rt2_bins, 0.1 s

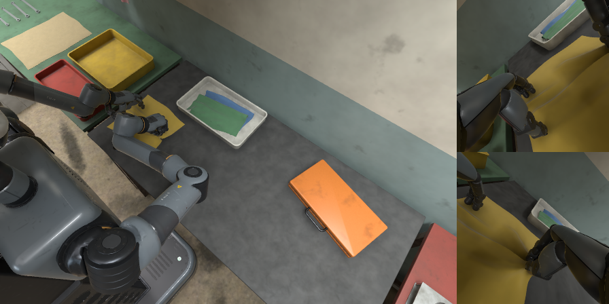R 455 199 39, 4 -1 -100, 100 1 4, 0, tips 17 33 123, 23 46 123, 6 42 122, -14 43 57. L 452 389 17, 2 0 -100, -100 -1 -2, 72, tips 17 -2 124, 28 -91 125, 6 -91 125, -13 -40 67. Base. Camera 194 -430 977, 36 32 -88, 67 -74 0

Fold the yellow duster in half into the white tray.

0 128 128 128 128 128 128 255 128 128 128 128 128 128 128 128 128 128 128 128 128 128 128 128 128 128 82 128 125 128 128 129 128 128 130 128 128 128 126 128 128 128
